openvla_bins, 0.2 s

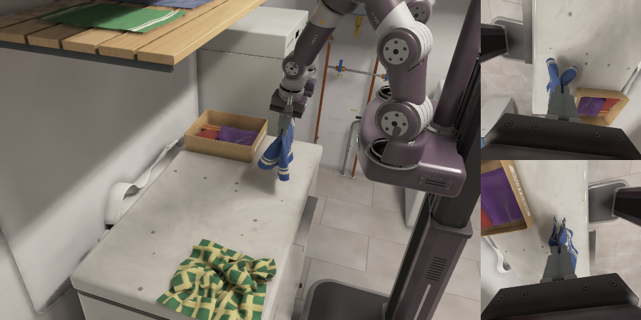R 171 -154 1305, -17 87 47, 94 29 -19, 4. L 128 -90 1201, -10 74 66, -93 -30 20, 3. Base. Camera 812, 2 -84 -54

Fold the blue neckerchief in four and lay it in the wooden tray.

128 128 128 128 128 128 4 128 128 128 128 128 128 14 128 128 128
